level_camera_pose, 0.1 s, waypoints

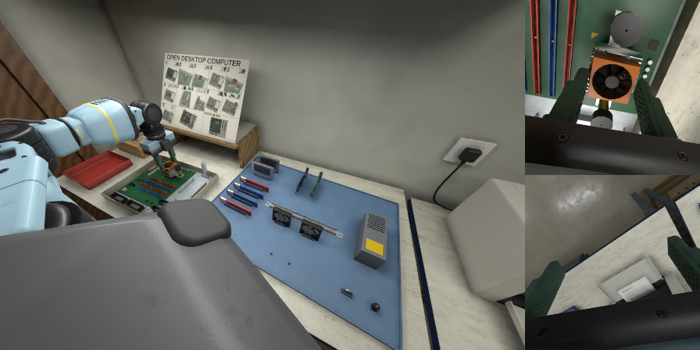R 402 108 -229, 0 100 0, -66 0 75, 110. L -383 434 564, -1 100 0, 42 1 91, 49. Base. Head 49 41. Camera 509, 0 66 75, 100 0 0
R600527193500600500434500575110 L404608391499600500542501591049 B500500500 E500500

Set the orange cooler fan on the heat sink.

L407600388499600500542500591049 E495500
